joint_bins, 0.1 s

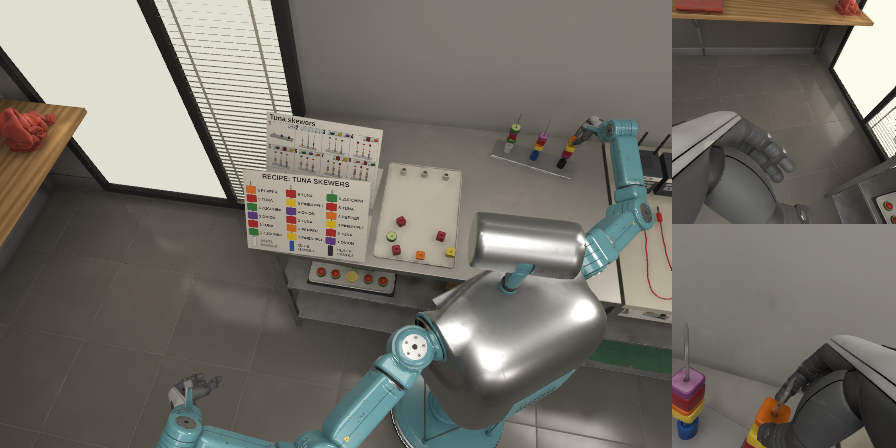R joints 21 66 13 65 57 -63 30, 468 -705 169, 28 22 -93, 61 -79 0, 13, tips 15 27 124, 15 66 125, 7 45 62. L joints 110 115 -68 70 102 -96 36, 218 684 340, 37 -64 -67, -52 -74 42, 36, tips 15 -21 125, 21 -72 126, 4 -72 125. Torso joints 353. Base. Camera -176 470 1433, 49 -19 -85, -45 -89 -6

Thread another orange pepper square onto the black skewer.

127 127 128 127 127 129 129 0 128 128 128 128 128 128 128 128 128 128 128 128 128 128 128 128 96 128 128 128 128 128 128 128 128 128 128 128 128 128
